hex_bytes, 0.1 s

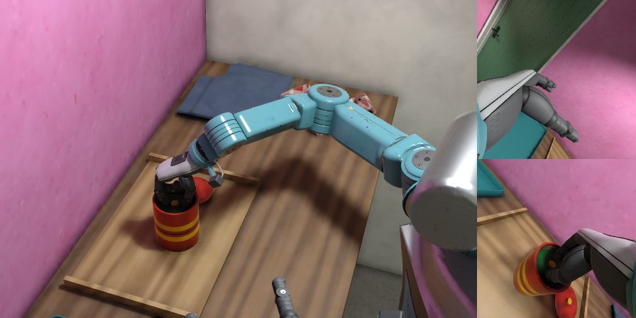R -126 981 986, -2 100 1, -98 -3 18, 15, tips 14 25 124, 15 66 125, 6 43 73. L 7 625 454, -47 5 88, 88 -3 47, 96, tips 15 12 123, 21 -106 124, 4 -106 125. Base. Camera 1906, 1 66 75, 100 -1 0

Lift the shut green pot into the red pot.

7FF801806800800800E03800800800800800800800800800800800800800800800000800800800800800800800800800800800800
